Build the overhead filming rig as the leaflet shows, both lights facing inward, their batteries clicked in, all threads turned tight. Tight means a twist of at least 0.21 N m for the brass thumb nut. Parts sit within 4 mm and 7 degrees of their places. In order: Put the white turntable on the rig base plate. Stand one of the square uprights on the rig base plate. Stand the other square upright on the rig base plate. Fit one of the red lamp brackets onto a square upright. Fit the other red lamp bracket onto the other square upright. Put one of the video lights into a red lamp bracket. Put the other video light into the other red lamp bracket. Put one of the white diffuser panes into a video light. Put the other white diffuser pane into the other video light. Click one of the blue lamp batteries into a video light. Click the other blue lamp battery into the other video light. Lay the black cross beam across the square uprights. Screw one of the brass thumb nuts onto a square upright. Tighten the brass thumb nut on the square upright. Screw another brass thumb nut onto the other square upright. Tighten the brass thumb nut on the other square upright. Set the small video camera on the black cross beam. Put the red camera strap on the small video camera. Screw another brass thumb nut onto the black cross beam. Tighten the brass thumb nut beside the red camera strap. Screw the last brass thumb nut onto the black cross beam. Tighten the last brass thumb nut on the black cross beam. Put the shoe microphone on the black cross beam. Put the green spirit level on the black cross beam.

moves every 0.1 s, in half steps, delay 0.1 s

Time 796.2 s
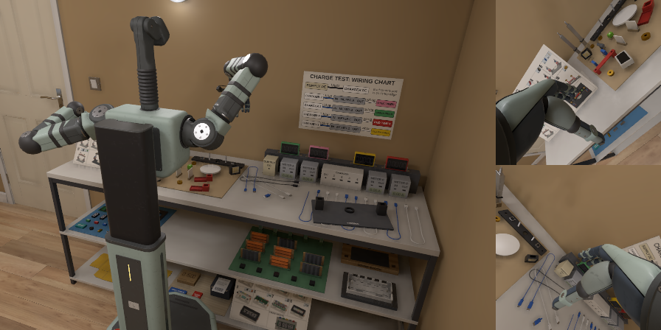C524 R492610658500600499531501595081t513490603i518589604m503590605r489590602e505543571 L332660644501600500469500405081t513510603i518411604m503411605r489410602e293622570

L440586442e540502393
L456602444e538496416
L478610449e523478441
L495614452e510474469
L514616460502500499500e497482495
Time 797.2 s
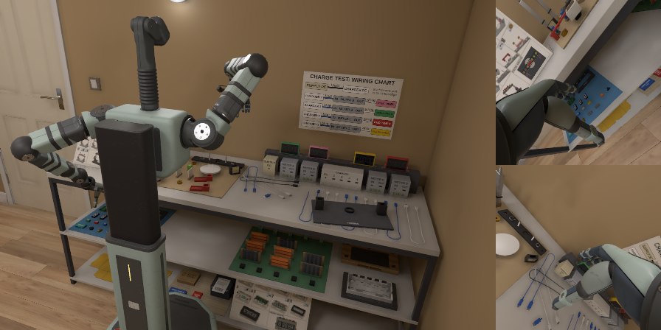C524 R493611658500600499531501595081t513490603i518589604m503590605r489590602e505543571 L328718621500600500468500405081t513510603i518411604m503410605r489410602e298620549

L544614471e519578540
L545616470e531586534
L547616469e541588536
L546616472e549586539
L546614472e560586538
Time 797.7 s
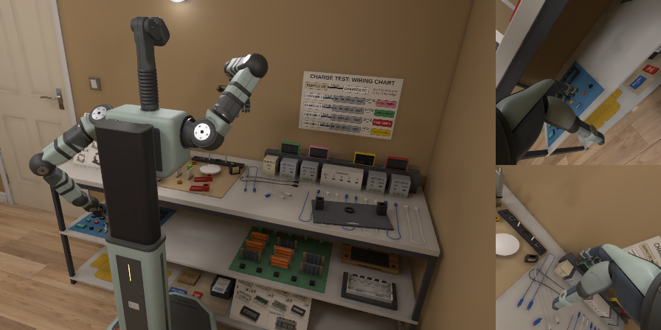C524 R492610658500600499531501595081t513490603i518589604m503590605r489590602e505543571 L339749614500600500469500405081t513510603i518411604m503410605r489410602e304640561

L543608473e570580531
L534584477e564562523
L524558484e550544516
L511528490e527522510
hold
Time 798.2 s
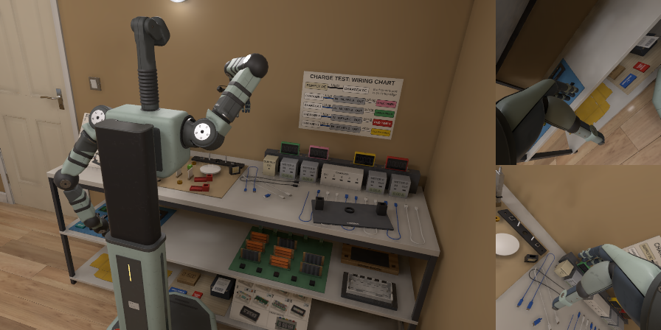C524 R493611658500600499531501595081t513490603i518589604m503590605r489590602e505543571 L347771609501600500469501405081t513510603i518411604m503410605r489410602e320659568

L499500498
hold
E498500
E482497
E452493
E418487
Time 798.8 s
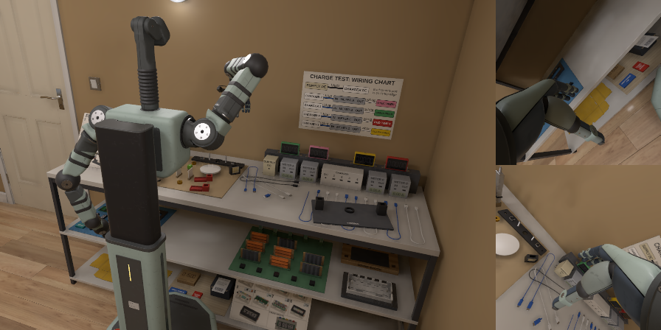C524 R493611658500600499531501595081t513490603i518589604m503590605r489590602e505543571 L348772609501600500469500405081t513510603i518411604m503410605r489410602e321660569

E390483
E379481
E385483
E409486
E444492
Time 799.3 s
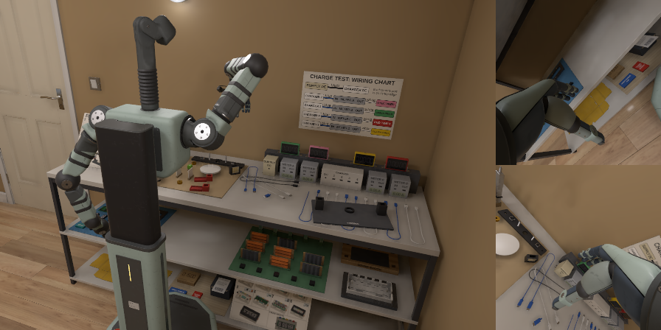C524 R493611658500600499531501595081t513490603i518589604m503590605r489590602e505543571 L347772609500600500469500405081t513510603i518411604m503410605r489410602e321660569

hold
hold
hold
hold
hold
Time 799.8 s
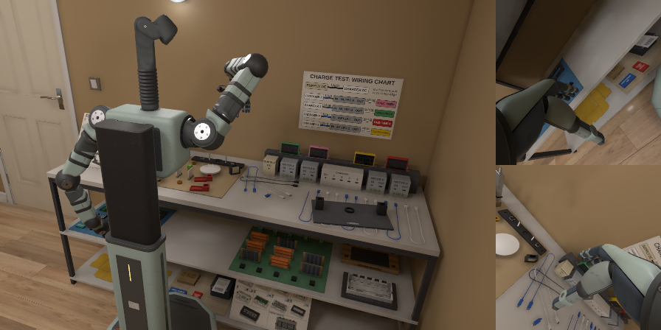C524 R493611658500600499531501595081t513490603i518589604m503590605r489590602e505543571 L347772609500600500469500405081t513510603i518411604m503410605r489410602e321660569

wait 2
Rr500498500
Ri501500500m501500500r500479500
Ri502500500r501454487
Rm502500500r502451465
Rr502469455
Rr501491470
Rr500499487
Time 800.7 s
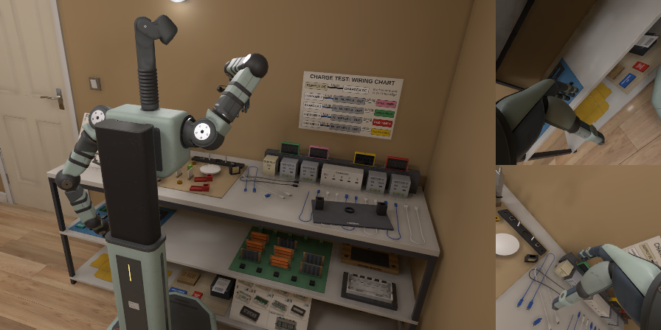C524 R493611658500600499531501595081t513490603i520589604m505590605r491535569e505543571 L347772609500600500469500405081t513510603i518411604m503410605r489410602e321660569

Rr500500496
R498502499500502500500t500502501i500495501m500498500
R492514503495514502500t500505501i500492501m500494500
R488530508491528505500t500508501i500490501m500491500
R480548516486546507500t500510501i500490500m500490500
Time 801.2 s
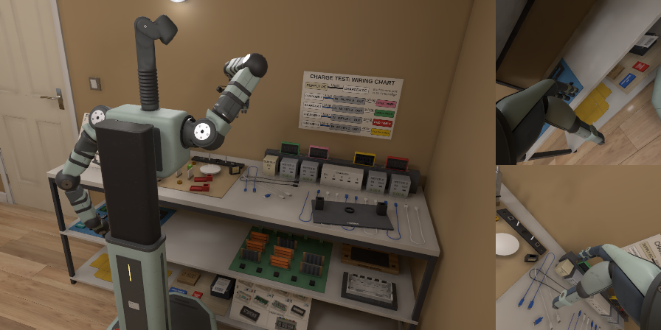C524 R492613659499600497538504593078t513493604i520582605m505585605r491534556e502543576 L348772609500600500469500405081t513510603i518411604m503410605r489410602e321660569

R474560522482558512500t500511500i500490500m500490500
R471566523481564514500t500511500i500490500m500490500
R472566521482566516500t500511500i500489500m500489500
R474566520485566520500t500510500i500489500m500489500
R476564521489566521500t500511500i500495500m500489500
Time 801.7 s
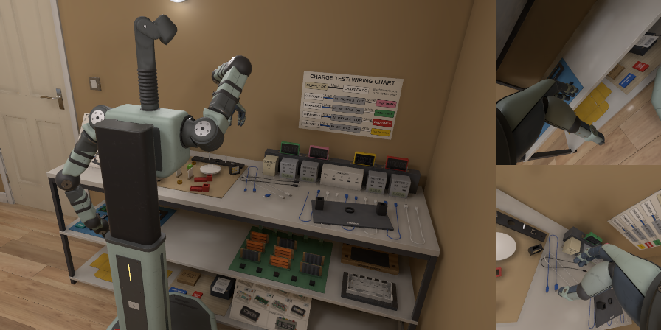C524 R485627664484598486575521563048t513508605i520567606m505571605r491534556e490549594 L347772609500600500469500405081t513510603i518411604m503410605r489410602e321660569

R476566521491566522500t500505500i500496500m500495500
R474564520493566523500t500503500m500496500
R475564520496566524500m500499500
R475564520499566523500t500509498i500494499m500494499r500500499
R473566519503566525500t500501500i501500500m500499500r500499500
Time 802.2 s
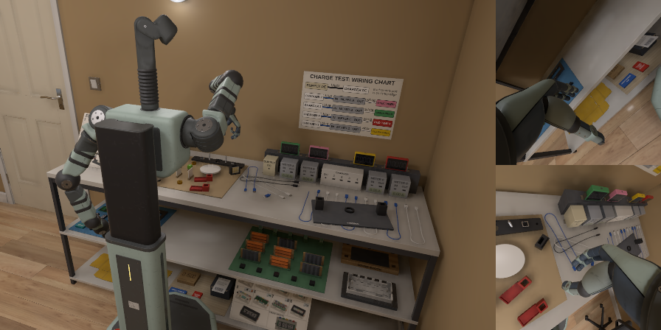C524 R477645670458591496590542507031t513517605i520560606m505560605r491534556e483565609 L347772609501600500469500405081t513510603i518411604m503410605r489410602e321660569

R470568520505566524500t499500500i500501500r500499500
R470574520508566523500t500498500r500500501
R469582522511566522500t500499500i500501500r500501500
R467592523513562521500
R467598523515556517500
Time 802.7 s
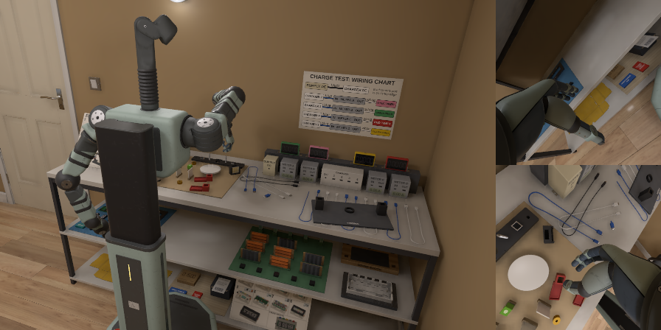C524 R469664677448580530569560460027t513519604i520559605m505559605r491534556e486583615 L347772609501600500469500405081t513510603i518411604m503410605r489410602e321660569

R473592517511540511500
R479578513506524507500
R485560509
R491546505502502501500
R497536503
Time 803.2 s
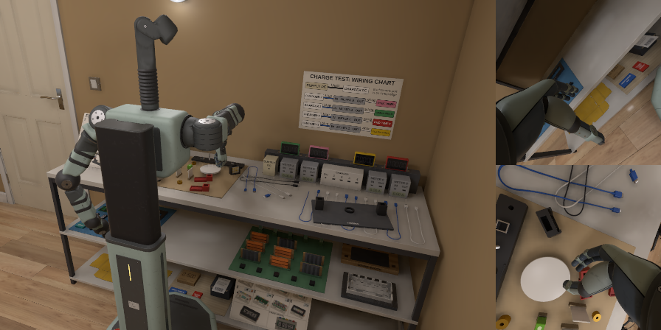C524 R462686683454572551548569446028t512519604i520560605m505559605r491534555e485601617 L347772609501600500469500405081t513510603i518411604m503410605r489410602e321660569

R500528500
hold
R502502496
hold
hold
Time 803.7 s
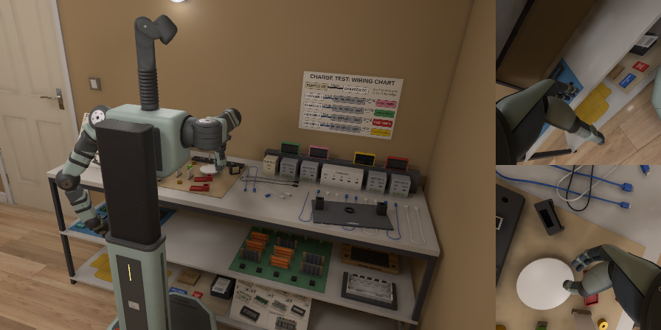C524 R461692684454572552548569446028t512519604i520560605m505559605r491534555e482605618 L347772609501600500469500405081t513510603i518411604m503410605r489410602e321660569

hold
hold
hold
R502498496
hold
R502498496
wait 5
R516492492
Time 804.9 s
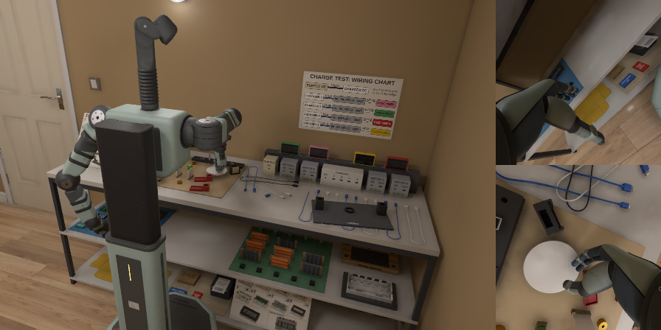C524 R461692683454572552548569446028t512519604i520560605m505559605r491534555e483605617 L347772609501600500469500405081t513510603i518411604m503410605r489410602e321660569

R531488487
R541486485
R540492486
R532500490500502500500
R523510492
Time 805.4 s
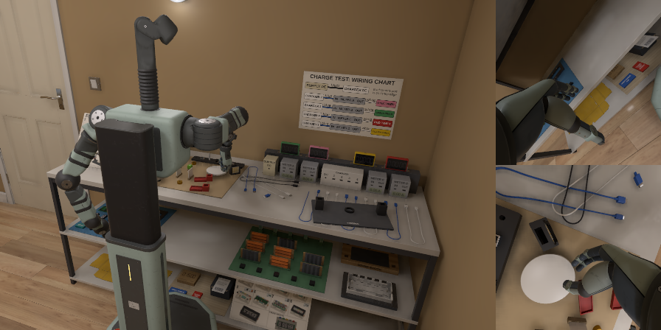C524 R470690681454572552548569446028t512519604i520560605m505559605r491534555e490603615 L347772609500600500469500405081t513510603i518411604m503410605r489410602e321660569

R511516494
R504516495
R502510496
hold
hold
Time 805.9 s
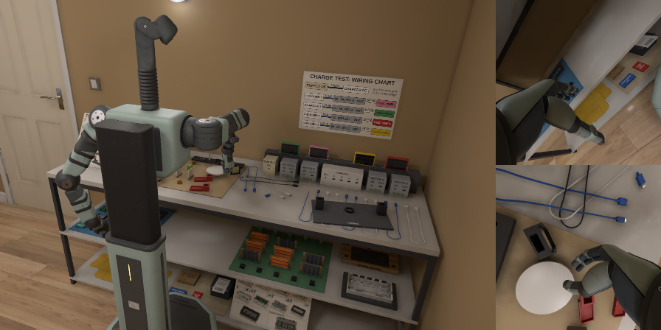C524 R472694680454572552547569446028t512519604i520560605m505559605r491534555e491604615 L347772609501600500469500405081t513510603i518411604m503410605r489410602e321660569

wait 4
R501512498
R498526499
R498532499
R497530501503498499500
R493522506
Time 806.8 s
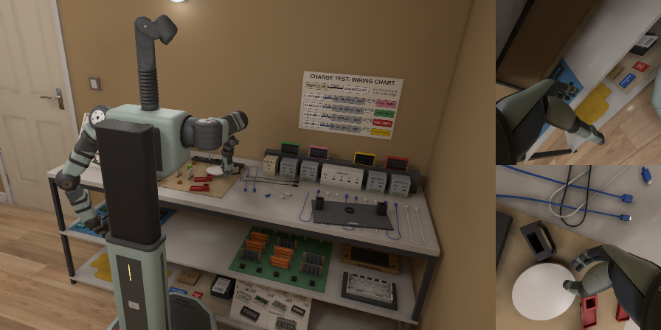C524 R471699681454572552548569446028t512519604i520560605m505559605r491534555e489609615 L347772609501600500469500405081t513510603i518411604m503410605r489410602e321660569

R487510510500500500500
R486502514
R486502514502500501500m500501500
R491500507507500505500
R497498503512500512500
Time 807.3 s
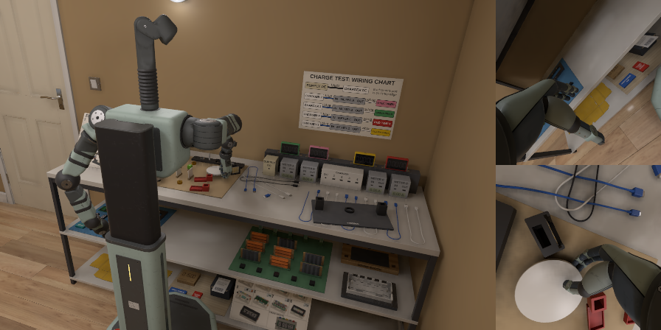C524 R468701684454571553548570447028t512519604i520560605m505559605r491534555e484611616 L347772609501600500469500405081t513510603i518411604m503410605r489410602e321660569

R501496498518500518500
R502494496526500521500m500502501
R502492496529500525500
R503492497529500525500
R503492497527500524500
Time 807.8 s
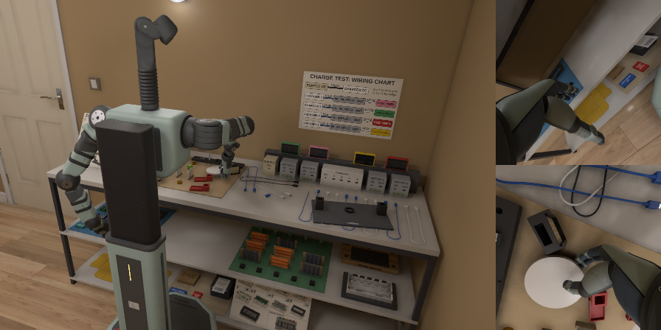C524 R468699684443551564534586462029t512519604i520560605m505560606r491534555e502613608 L347772609500600500469500405081t513510603i518411604m503410605r489410602e321660569

R502492496525500523500
R502494494521498517500m500499500
R502494496514500512500
R501496498508500508500
hold
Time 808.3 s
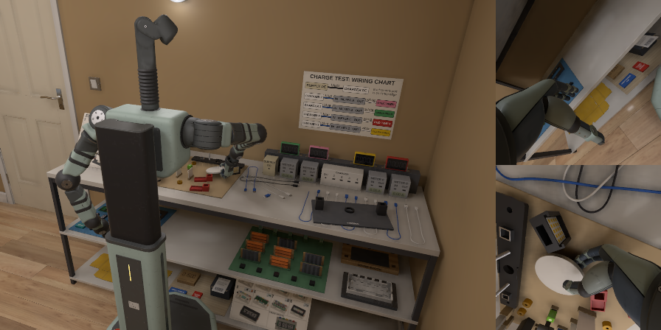C524 R468698684437531571521595477029t512519604i520560605m505560606r491534555e510617602 L347772609500600500469500405081t513510603i518411604m503410605r489410602e321660569

hold
Rt500501500i500498500m500497499
Rt500505500i500495500m500494499
Ri500495500
Rt500504500i500495500m500495500
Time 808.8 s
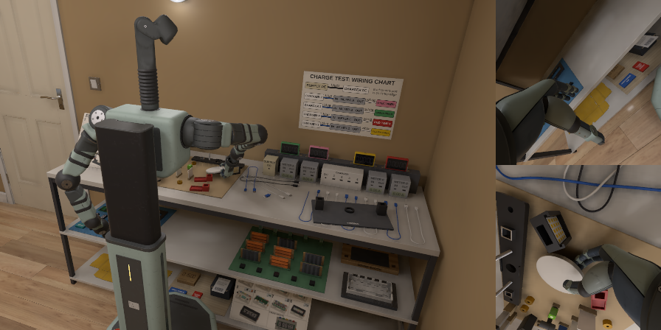C524 R468698684436529572519596479025t513520604i520558605m505557605r491534555e510617601 L347772609500600500469500405081t513510603i518411604m503410605r489410602e321660569

Rt500504500i500494500m500496500
Ri500494500m500495500
Rt500504500i500494500m500495500
Rt500504500i500494500m500495500
Rt500504500i500493500m500495500
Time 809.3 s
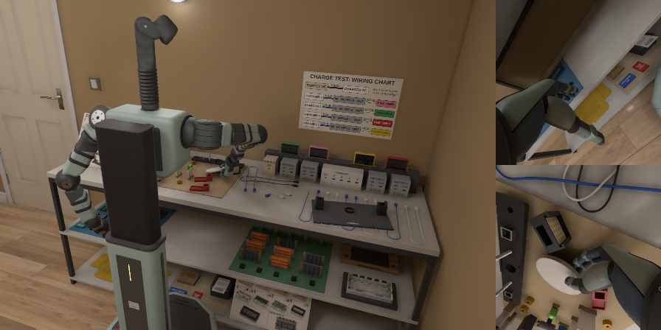C524 R468698684436529572519596479009t513527604i520549606m505549605r491534555e510617601 L347772609500600500469500405081t513510603i518411604m503410605r489410602e321660569

Rt500504500m500495500
Rt500501500m500499500
Rt501512496i498493497m499496497r500500499
Rt503522491i497489495m499491494r500500497
Rt504528486i496486493m499487492
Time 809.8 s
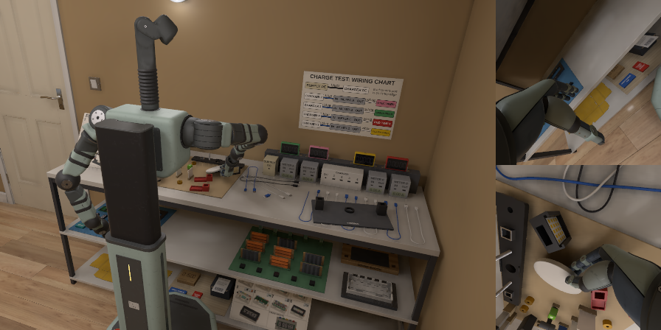C524 R468698684436529572519596479004t512528605i521544606m505546606r491534555e510617601 L347772609500600500469500405081t513510603i518411604m503410605r489410602e321660569

Rt504527487r500500498
Rt504527487i495485493r500500498
Rr500500498
Rr500500498
hold
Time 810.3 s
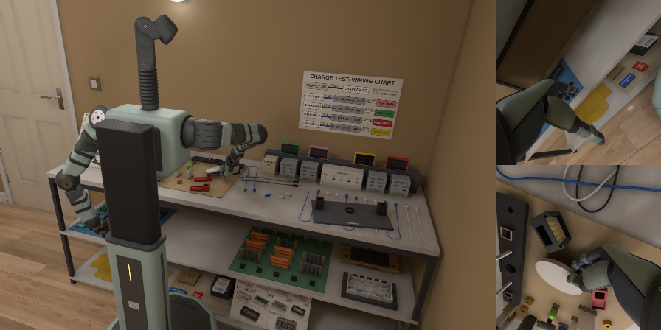C524 R468698684436529572519596478002t512530604i521544606m503545604r491534551e510617601 L347772609500600500469500405081t513510603i518411604m503410605r489410602e321660569

Rr500501498
hold
R501488498
R501470498r500501498
R505452493502504501500
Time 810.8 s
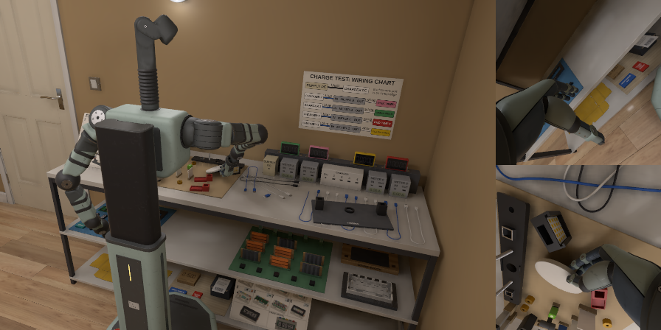C524 R468696684436529572519596478002t512530604i522544606m503545604r491535549e511617601 L347772609500600500469500405081t513510603i518411604m503410605r489410602e321660569

R512444488502512501500
R534444471501524503500
R563446452501536503500
R586454438503544503500
R596460431502546505500
